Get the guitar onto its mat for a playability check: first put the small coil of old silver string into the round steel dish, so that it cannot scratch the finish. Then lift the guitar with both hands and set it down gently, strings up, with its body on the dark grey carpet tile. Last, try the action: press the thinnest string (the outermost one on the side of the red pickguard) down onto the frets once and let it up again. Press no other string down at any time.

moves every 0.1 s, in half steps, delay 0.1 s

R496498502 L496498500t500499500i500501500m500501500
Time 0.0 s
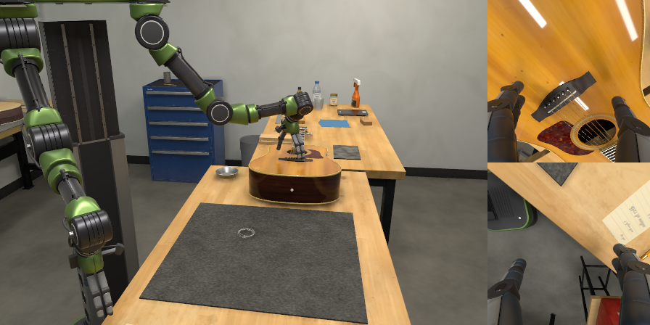C520 R402668469500600500558500419126t500425646i512574647m488574647e365581520 L548644678500600500442500581126t500575645i512426647m488426647e473590649

L494494488502502494500t500491500i500509500m500509500
L488490470502508484500t500488500i500512500m500512500
L478482442504514474500t500489500i500511500m500511500
L462472416504520466500t500489500i500511500m500511500
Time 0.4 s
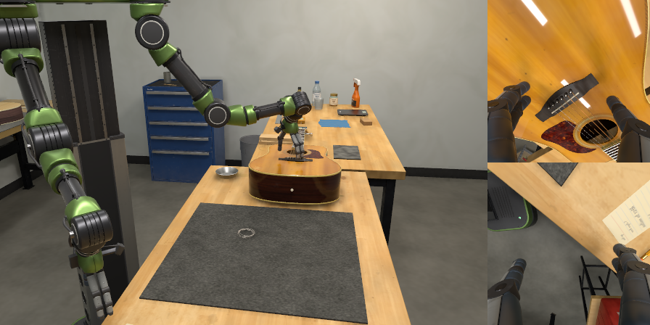C520 R402668469500600500558500418126t500425646i512574647m488574647e365582520 L547643676505600501444502583112t500565646i512436647m488436647e470592647

L449464392504526462500t500489500i500511500m500511500
L435460378504530462500t500489500i500511500m500511500
L427462368502534466500t500496500i500503500m500503500
L423466364500536472500t500484500i500512500m500512500
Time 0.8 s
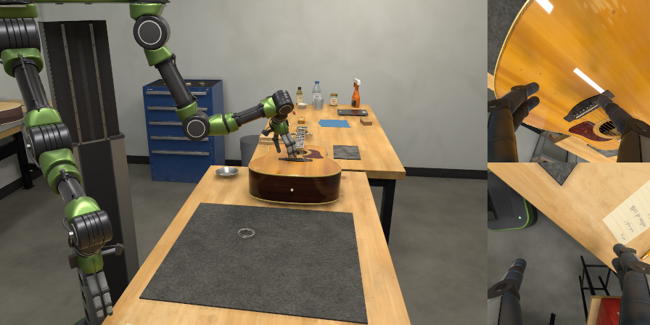C520 R402668468500600500558500418126t500425646i512574647m488574647e365582520 L540637658526597501458510590086t500552646i512449647m488449647e452602640

L423478360498540480500t500497500i500502500m500502500
L425492358498542488500t500484498i500513499m500513499
L431508356498544496500t500505500i500498500m500498500
L437526358500544502500t500506500
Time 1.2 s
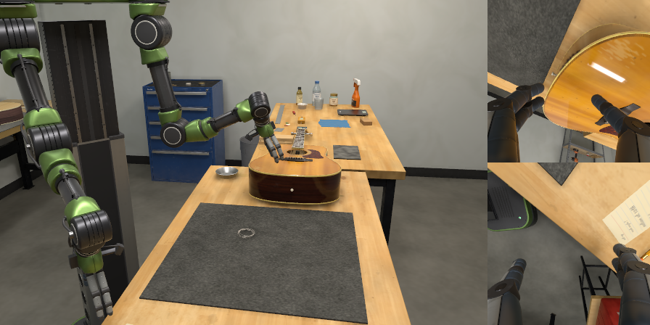C520 R402668469500600500558500419126t500425646i512574647m488574647e365582520 L527634634536593494481513597066t500540645i512458647m488458647e432608636

L441542358502544508500i500494500m500494500
L447558362504542512500
L449570364506542518500
L453580368508540520500
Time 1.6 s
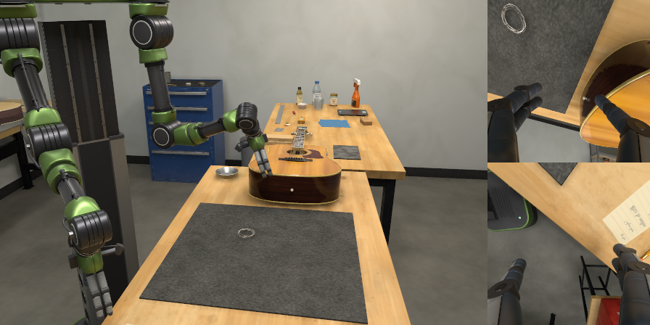C520 R402668469500600500558500419126t500425646i512574647m488574647e365581520 L518641610530595488505511599079t500549646i512452647m488452647e425609635

L453584370510540524500
L451588374514538524500
L451586382516536524500
L453580394518532524500
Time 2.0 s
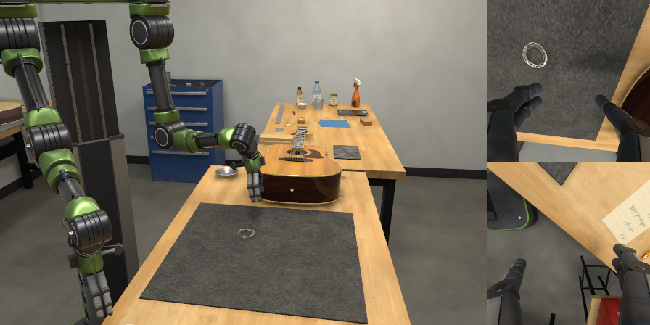C520 R402668468500600500558500419126t500425646i512574647m488574647e365582520 L510655589515598490526506596080t500549646i512452647m488452647e428608630

R498498502 L456568410516526522500
L462554428514520518500
L472536452510514512500
L484518474
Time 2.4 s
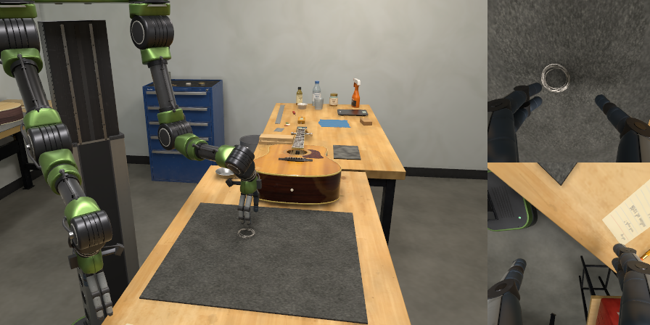C520 R402668468500600500558500419126t500425646i512574647m488574647e365582520 L503667574502600499539500592080t500549646i512452647m488452647e434606621

hold
hold
L498498502
L498498502
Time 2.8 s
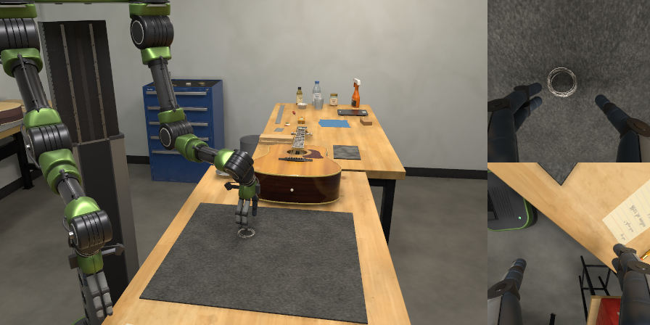C520 R402668468500600500558500419126t500425646i512574647m488574647e365582520 L501669572500600500541500591080t500549646i512452647m488452647e435605619

hold
hold
L498498502
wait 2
L490514492t500496500i500505500m500505500
L484530484
L484544482498502500500t500496500
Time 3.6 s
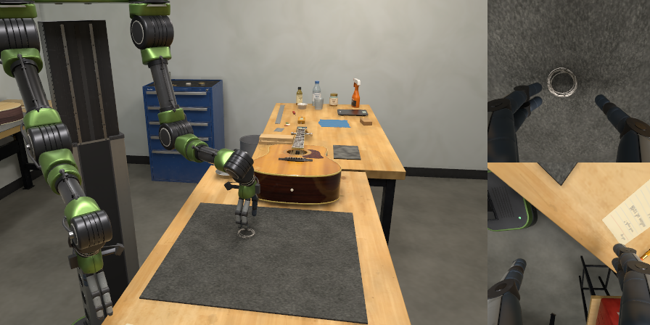C520 R402668468500600500558500419126t500425646i512574647m488574647e365582520 L501669571500600500541500591078t500548646i512453647m488453647e435605619

L490544488t500493500i500505500m500505500
L494530494t500499500i500501500m500501500
L496514498500500500500
hold
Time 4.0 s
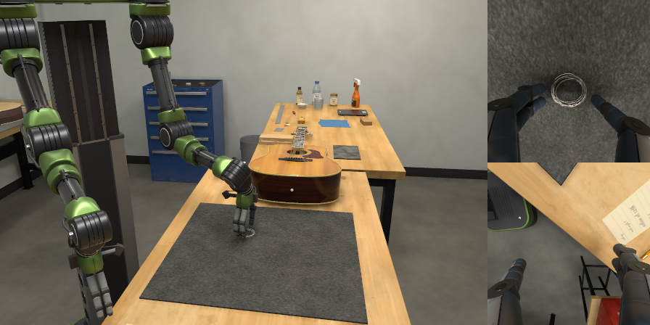C520 R402668468500600500558500419126t500425646i512574647m488574647e365582520 L499676569500600500542500591067t500542646i512458647m488458647e435605617

hold
hold
L500500502
L500504502
L500508502
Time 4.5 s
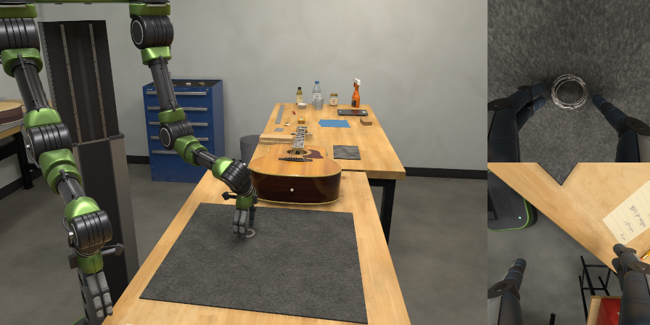C520 R402668468500600500558500419126t500425646i512574647m488574647e365582520 L499677569500600500542500591069t500544646i512458647m488458647e435605617

L498510502
L498512502
L498512500
L498512500
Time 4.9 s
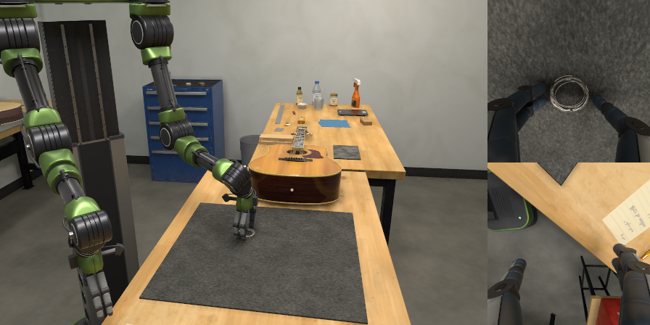C520 R402668468500600500558500419126t500425646i512574647m488574647e365582520 L499679569500600500542500591069t500544646i512458647m488458647e436604617

L498498502
Li500499500m500499500
hold
Li500499500
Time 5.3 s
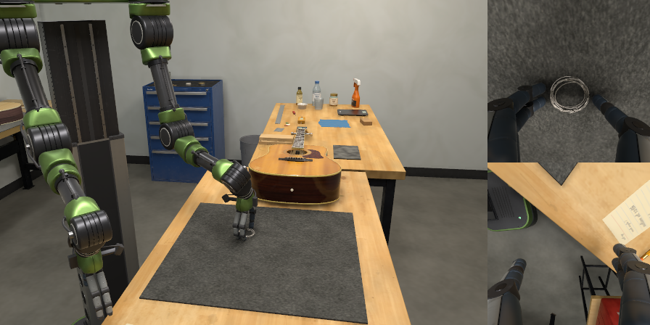C520 R402668468500600500558500419126t500425646i512574647m488574647e365581520 L499679569500600500542500591070t500544646i512458647m488458647e436604617

Li500499500
hold
Lt500499500i500502500m500502500
Lt500490500i500510500m500510500
Lt500488500i500512500m500512500
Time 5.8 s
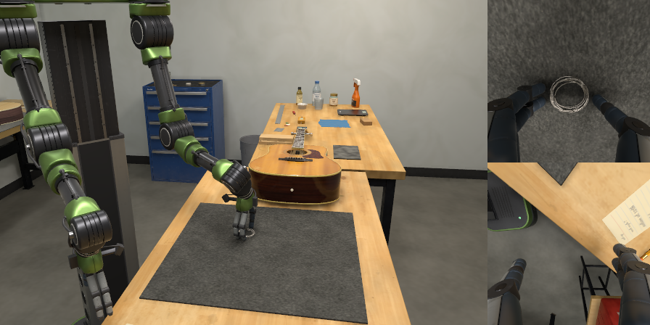C520 R402668468500600500558500419126t500425646i512574647m488574647e365582520 L499679569500600500542500591068t500544646i512458647m488458647e436604617

Lt500488500i500512500m500512500
Lt500497500i500502500m500502500
Lt500495498i500503499m500502499
Lt500492498i500505499m500505499
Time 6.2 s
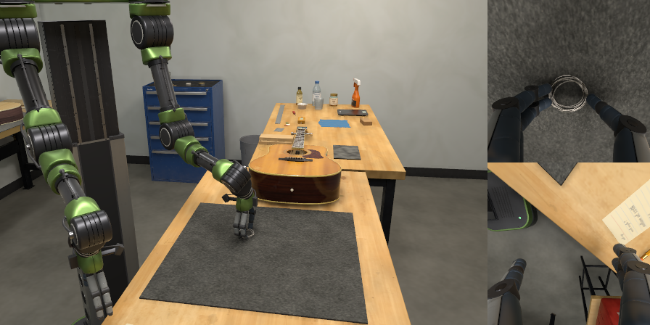C520 R402668468500600500558500419126t500425646i512574647m488574647e365582520 L499679569500600500542500591052t500536646i512466647m488467647e436604617

Lt500492498i500506499
Lt500491499i500508499m500508499
hold
hold
L498476504
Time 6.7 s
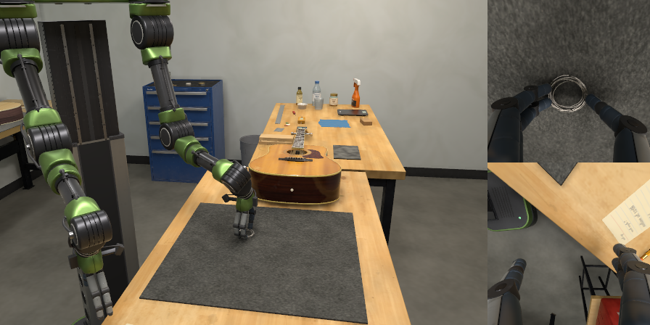C520 R402668468500600500558500419126t500425646i512574647m488574647e365582520 L499679569500600500542500591050t500534645i512466647m488467646e436604617

L498454512
L494438540
L488438572
L481450604498490500500
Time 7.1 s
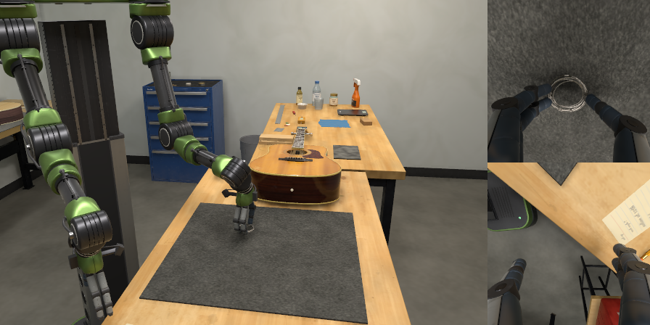C520 R402668468500600500558500419126t500425646i512574647m488574647e365582520 L499673571500600500542500591050t500534645i512466647m488467647e434605619

L477464624498480498500
L477480630498462496500
L477490630498448496500
L477496636498444498500
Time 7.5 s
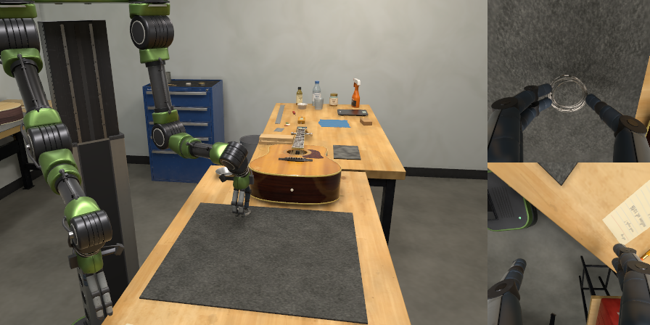C520 R402668469500600500558500419126t500425646i512574647m488574647e365582520 L496666589501600498533501594050t500534645i512466647m488467647e425608631

L475498648500448498500
L473498656500452500500
L473498662502452500500
L473498664502450502500
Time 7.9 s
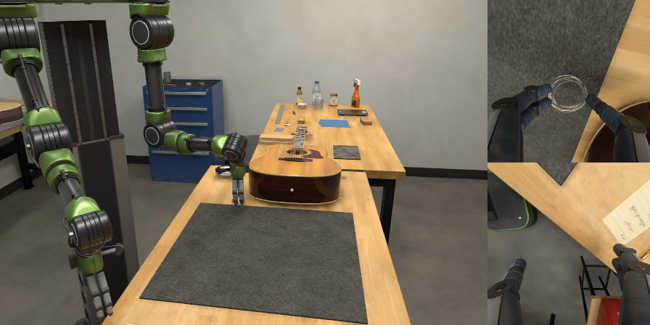C520 R402668468500600500558500419126t500425646i512574647m488574647e365581520 L493666613503600498503502600050t500534645i512466647m488467647e415609639

L473500664504450504500
L473500662504450504500
L473500662504452504500
L473500662502452504500
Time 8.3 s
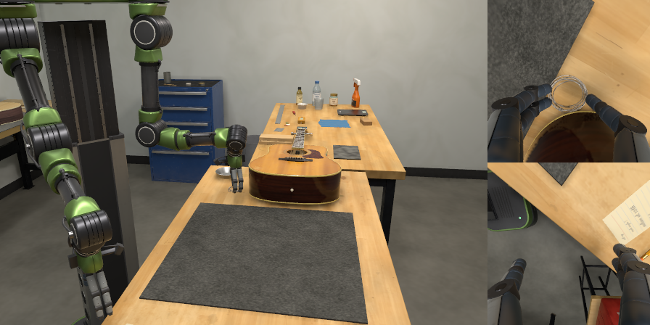C520 R402668469500600500558500418126t500425646i512574647m488574647e365581520 L488666640502600498474502597050t500534645i512466647m488467647e407608640

L473500664502452502500
L473500664502452502500
L473500666504454502500
L473498664504454502500
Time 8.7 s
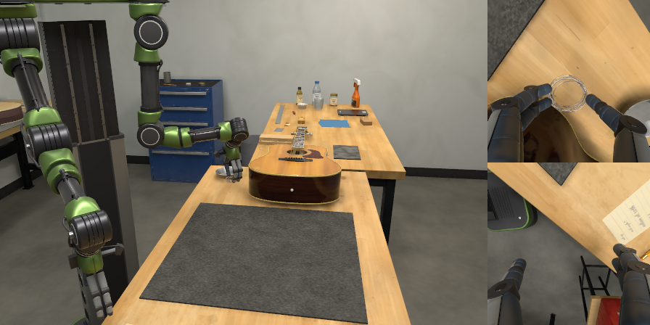C520 R402668468500600500558500419126t500425646i512574647m488574647e365581520 L484666667500600498448502586050t500534645i512466647m488467647e408609637

L473500662502456500500
L475498652502458500500
L477498636502462500500
L481498612504470502500
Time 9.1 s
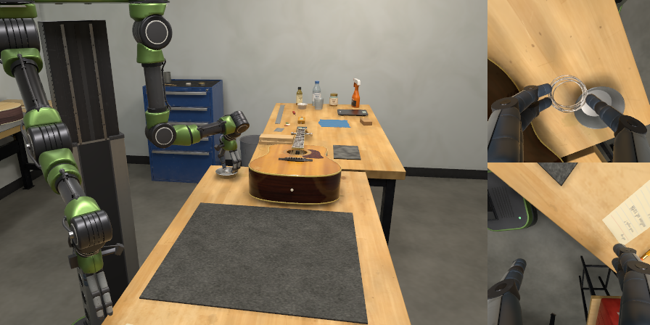C520 R402668469500600500558500419126t500425646i512574647m488574647e365581520 L480666693501600498428502569050t500534645i512467647m488467647e418609639

L486498586504476502500
L492498554
L496498528
L498498510500498500500
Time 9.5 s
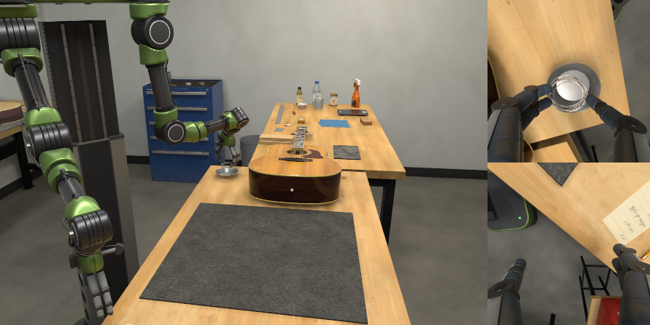C520 R402668469500600500558500419126t500425646i512574647m488574647e365581520 L478666709500600500418500558050t500534645i512467647m488467647e425608645

hold
hold
hold
L496514504
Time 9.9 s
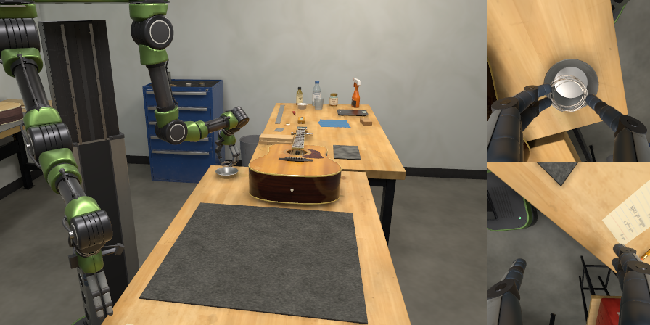C520 R402668468500600500558500419126t500425646i512574647m488574647e365581520 L478666710500600500418500557050t500534645i512467647m488467647e426608646

L494528506
L492542506
L492548504
L494544502
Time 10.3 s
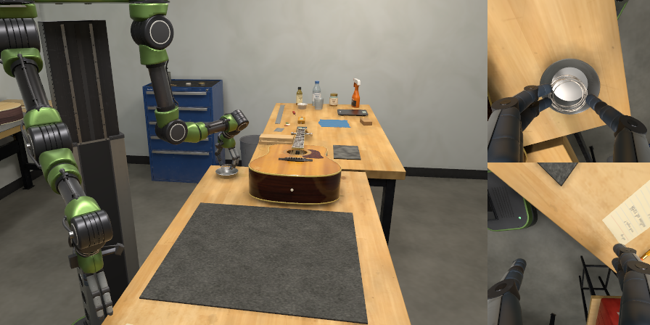C520 R402668469500600500558500419126t500425646i512574647m488574647e365581520 L477671711500600499418500557050t500534645i512467647m488467647e426608646

L496536502t500494499i500506499m500505499
Lt500498500i500502500m500502500
L498510500t500501500i500499500m500499500
Lt500502500i500498500m500498500
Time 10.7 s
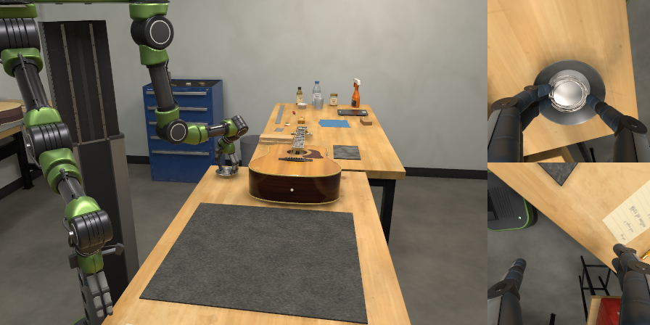C520 R402668469500600500558500418126t500425646i512574647m488574647e365581520 L477676711500600500418500557051t500535646i512466647m488467647e426608646

Lt500503500i500496500m500497500
Lt500503500m500497500
Lm500497500
hold
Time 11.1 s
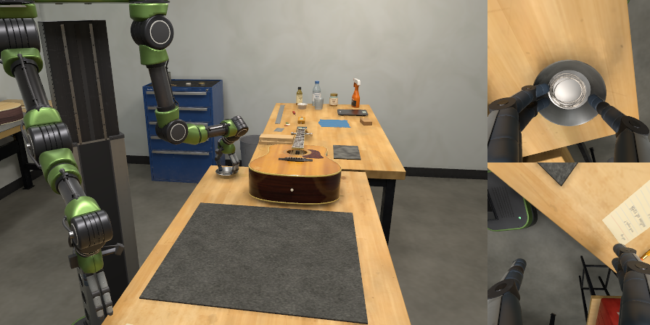C520 R402668469500600500558500419126t500425646i512574647m488574647e365581520 L477676711500600500418500557058t500538646i512463647m488464647e426608646

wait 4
R516504508492496492500t500508500i500492500m500492500 L498488500
R538506516482494484500t500512500i500488500m500488500 L498474500
R562504534470490474500t500511500i500489500m500489500 L498454502
R578492548462486466500t500502500i500499500m500499500 L500442504502500498500
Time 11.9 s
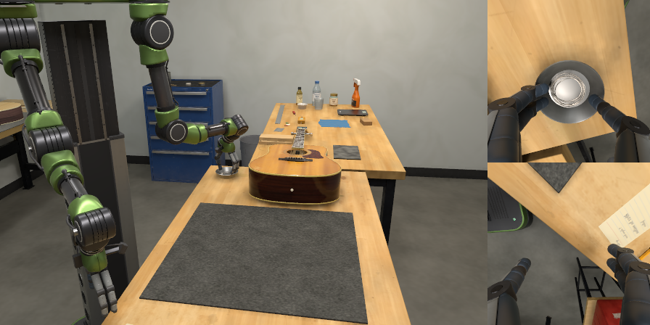C520 R406669470505600494559493420112t500435646i512564647m488564647e365584523 L477674710500600500418500557059t500539646i512462647m488463647e426608646

R590472570458482456500t500514502i500490502m500490502 L510436512504496488500
R594448586456480450500t500502500i500499500m500499500 L524436520506492478500
R591428596458480448500t500514501i500489501m500489501 L538430528508488468500
R585412600462480448500t500497498i500502498m500502498 L548424534508486464500
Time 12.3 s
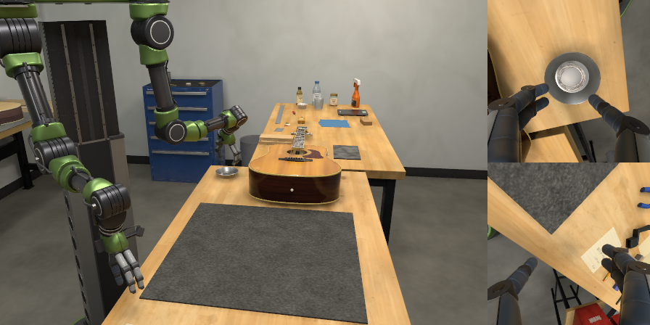C520 R422664481530592473561460432099t500443647i512558648m488558648e357598542 L480664713507600502416505555059t500539646i512462647m488463647e425608645

R577404602468480448500t500506500i500496500m500496500 L554416536508486460500
R573398602472480450500t500493499i500504499m500504499 L556412538508486458500
R569396602478480452500t500495499 L556410538508488458500
R569394602480480454500 L556408538508488458500
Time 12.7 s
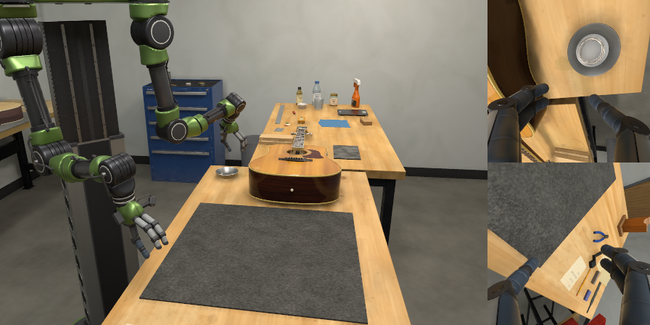C520 R436648497557573462552432449096t500444646i512557647m488557647e346606559 L490650719529595509415522548059t500539646i512462647m488463647e426608647

R569396602484480456500 L558408538508488458500
R571398600488480456500 L558406540506488460500
R575402600492480458500 L558408538504490462500
R581408600494480460500 L558408540502490462500
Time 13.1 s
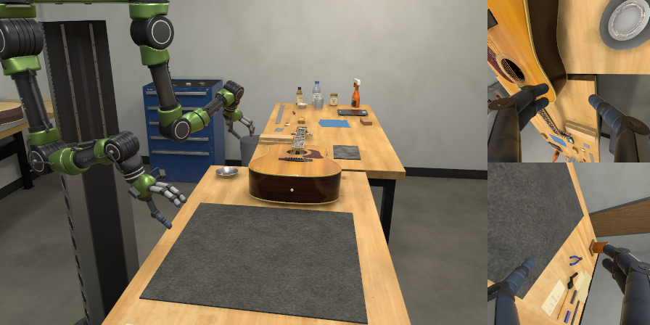C520 R449630514577552464538417460102t500440645i512559647m488559647e340608567 L500635725550585515419539544059t500539646i512462647m488463647e429607650

R589414602498480462500 L558410538500492462500
R595422603502480464500 L560410540500492464500
R601430601504480466500 L562412540498494466500
R607438599506480470500 L562412542496494468500
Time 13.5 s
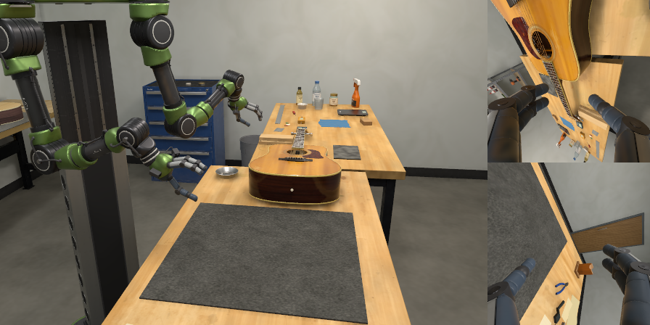C520 R465616531590534472524409465102t500440645i512559647m488559647e341608569 L511620732566573518427555540059t500539646i512462647m488463647e433606656

R613444597508482472500 L564414542494494468500
R617450599510484476500 L564414544492496470500
R619456599512484480500 L566416544490496470500
R619458599512484482500 L568416546488496472500
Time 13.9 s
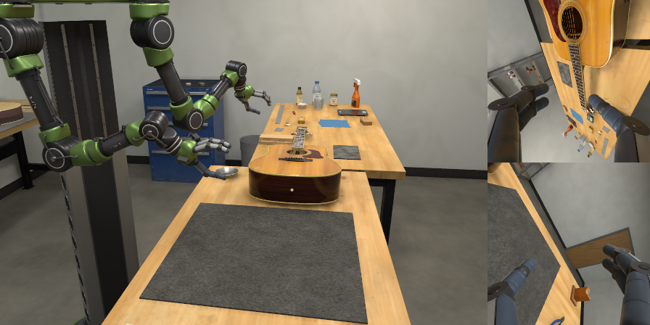C520 R485606548596521483513408463102t500440645i512559647m488559647e351605568 L523605739577561518437569536059t500539646i512462647m488463647e440602665

R621460597512486486500 L568418546486496474500
R621460597514486488500 L570418548484498476500
R621460599514488490500 L570420548482498478500
R619458599516490492500 L570420548480498480500
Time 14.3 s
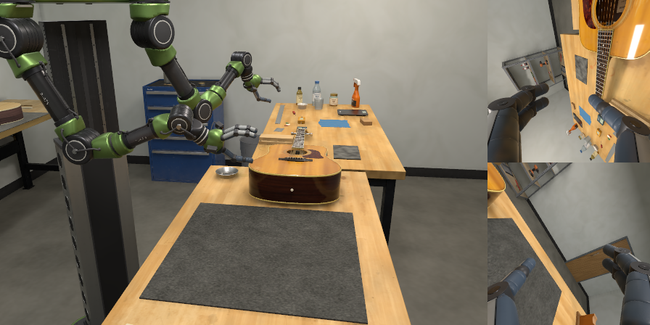C520 R506599564599514492509410457102t500440645i512559647m488559647e367600570 L535592747585551515447580528059t500539646i512462647m488463647e448595676

R617454601516490492500 L570420548478498482500
R613450603516490494500 L570420548476498484500
R609446605516492496500 L566424544474500486500
R603440605516494498500 L560428540474500488500
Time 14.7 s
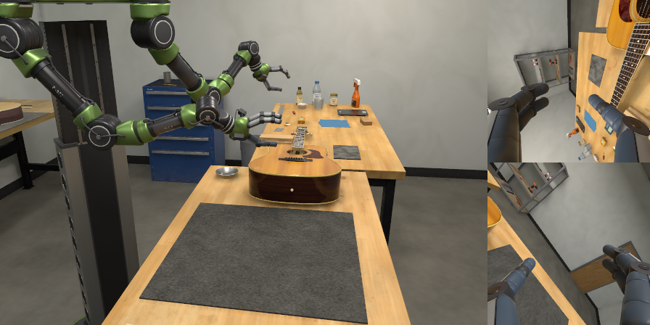C520 R526592581600509498507414449102t500440645i512559647m488559647e384589573 L548579755589544510455588517059t500539646i512462647m488463647e457584687

R593438601516496500500 L550434534476498490500
R582438592514496500500 L542442528478498492500
R562444576514496500500 L532452522482498496500
R544452558510498500500 L522462516484500496500
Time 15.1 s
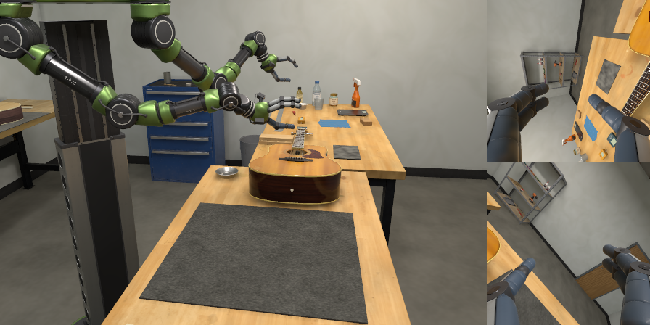C520 R543582598600508501508419442102t500440645i512559647m488559647e400573579 L557568760592540505460591504059t500539646i512462647m488463647e464571697

R524468536 L512474510490500498500
R510482516504500500500
R500492504
hold
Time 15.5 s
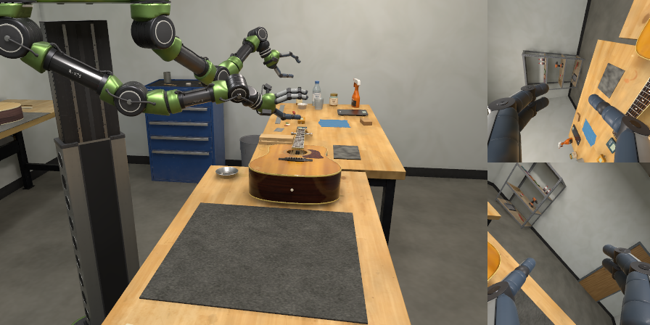C520 R547577604600508502508421439102t500440645i512559647m488559647e407564583 L560565762592539502461592499059t500539646i512462647m488463647e466565701

hold
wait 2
R494496502
R492496500 L494498498
R492496500 L494498498
